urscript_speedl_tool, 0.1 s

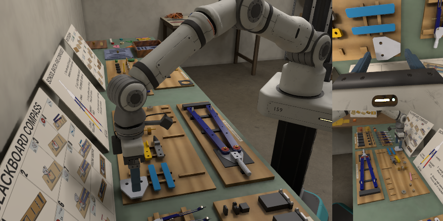R -88 458 567, 0 100 0, 22 0 -98, 82. Base. Camera 511, -1 44 90, 100 1 0

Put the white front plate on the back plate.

speedl(in_tool([-0.001, 0.001, 0.022, 0.00, 0.00, 0.00]), a=5)
rq_move(65)
set_base([0.000, 0.000, 0.00])
